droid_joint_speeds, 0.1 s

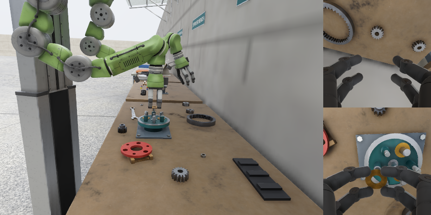R joints -23 -20 68 66 118 151 36, 437 -45 118, 0 0 -100, -26 97 0, 13, tips 19 -16 130, 18 13 130, -18 13 130, -18 -14 131. L joints 18 -23 79 63 142 116 63, 542 350 193, 40 13 -91, -48 87 -9, 52, tips 18 34 146, 18 -34 147, -18 -34 147, -18 34 147. Torso joints 785. Base. Camera 628 -853 346, -19 95 -26, 98 21 5

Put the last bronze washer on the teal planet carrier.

[0.00, 0.12, -0.38, 0.16, 0.21, -0.26, 0.21, 1.00, 0.000, 0.000, 0.000, 0.000, 0.000, 0.000, 0.000, 0.000, 0.000, 0.000, 0.000, 0.000, 0.00, 0.00, 0.00, 0.00, 0.00, 0.00, 0.00, 0.59, 0.000, 0.000, 0.000, 0.000, 0.000, 0.000, 0.000, 0.000, 0.000, 0.000, 0.000, 0.000, 0.000, 0.000, 0.000, 0.00]
